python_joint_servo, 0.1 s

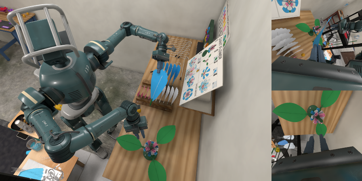R joints 106 12 -105 93 -98 80 -45, 509 -16 1089, 37 -10 -92, 76 61 23, 20. L joints 99 98 -91 105 -41 68 -21, 399 367 1178, 36 -74 -57, -49 -66 56, 2. Torso joints 487. Base. Camera 665 -245 1877, -35 47 -81, 83 56 -3
right.servo_j([1.844, 0.216, -1.837, 1.623, -1.707, 1.392, -0.790])
right.gripper.move(0.020)
left.servo_j([1.720, 1.710, -1.593, 1.835, -0.716, 1.191, -0.367])
left.gripper.move(0.002)
torso.move(0.487)
base.move(0.000, 0.000, 0.000)

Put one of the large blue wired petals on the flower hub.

right.servo_j([1.867, 0.160, -1.803, 1.533, -1.657, 1.465, -0.622])
left.servo_j([1.668, 1.660, -1.605, 1.957, -0.711, 0.917, -0.160])
left.gripper.move(0.000)
